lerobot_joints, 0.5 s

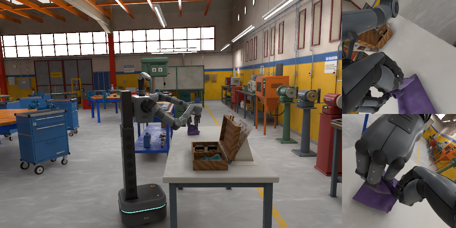R joints 45 18 -29 86 57 -79 -25, 622 8 898, 1 1 -100, 34 94 2, 0, tips 17 44 121, 25 58 124, 6 54 123, -14 43 56. L joints 81 59 -82 104 119 -46 -61, 545 34 909, 17 -7 -98, 26 97 -2, 0, tips 17 -45 121, 25 -58 124, 6 -54 122, -14 -42 56. Torso joints 622. Base. Camera -395 -2453 1429, 28 95 -15, 96 -29 -3
{"right_j1.pos": 45.1, "right_j2.pos": 17.9, "right_j3.pos": -28.8, "right_j4.pos": 86.4, "right_j5.pos": 56.6, "right_j6.pos": -79.3, "right_j7.pos": -24.7, "right_grip.pos": 0, "right_thumb_x.pos": 17.4, "right_thumb_y.pos": 43.6, "right_thumb_z.pos": 121.3, "right_index_x.pos": 24.5, "right_index_y.pos": 58.2, "right_index_z.pos": 123.7, "right_middle_x.pos": 5.6, "right_middle_y.pos": 54.5, "right_middle_z.pos": 122.9, "right_ring_x.pos": -13.6, "right_ring_y.pos": 42.8, "right_ring_z.pos": 56.3, "left_j1.pos": 80.8, "left_j2.pos": 58.8, "left_j3.pos": -82.5, "left_j4.pos": 104.0, "left_j5.pos": 118.9, "left_j6.pos": -46.0, "left_j7.pos": -60.7, "left_grip.pos": 0, "left_thumb_x.pos": 17.1, "left_thumb_y.pos": -44.9, "left_thumb_z.pos": 121.0, "left_index_x.pos": 24.5, "left_index_y.pos": -58.1, "left_index_z.pos": 124.4, "left_middle_x.pos": 5.6, "left_middle_y.pos": -53.9, "left_middle_z.pos": 122.4, "left_ring_x.pos": -13.5, "left_ring_y.pos": -42.4, "left_ring_z.pos": 56.3, "t1.pos": 621.6, "forward.pos": 0.0, "left.pos": 0.0, "turn_left.pos": 0.0}

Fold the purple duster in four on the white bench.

{"right_j1.pos": 49.2, "right_j2.pos": 12.8, "right_j3.pos": -32.0, "right_j4.pos": 77.1, "right_j5.pos": 54.8, "right_j6.pos": -74.4, "right_j7.pos": -25.4, "right_grip.pos": 0, "right_thumb_x.pos": 19.4, "right_thumb_y.pos": 62.5, "right_thumb_z.pos": 112.4, "right_index_x.pos": 23.6, "right_index_y.pos": 47.5, "right_index_z.pos": 119.7, "right_middle_x.pos": 5.6, "right_middle_y.pos": 46.0, "right_middle_z.pos": 118.7, "right_ring_x.pos": -13.5, "right_ring_y.pos": 42.9, "right_ring_z.pos": 56.2, "left_j1.pos": 75.9, "left_j2.pos": 61.2, "left_j3.pos": -80.0, "left_j4.pos": 99.5, "left_j5.pos": 121.3, "left_j6.pos": -50.0, "left_j7.pos": -69.3, "left_grip.pos": 0, "left_thumb_x.pos": 20.1, "left_thumb_y.pos": -61.5, "left_thumb_z.pos": 113.6, "left_index_x.pos": 23.5, "left_index_y.pos": -45.2, "left_index_z.pos": 119.4, "left_middle_x.pos": 5.6, "left_middle_y.pos": -46.1, "left_middle_z.pos": 118.4, "left_ring_x.pos": -13.4, "left_ring_y.pos": -42.5, "left_ring_z.pos": 56.2, "t1.pos": 621.3, "forward.pos": 0.3, "left.pos": 0.0, "turn_left.pos": 0.0}
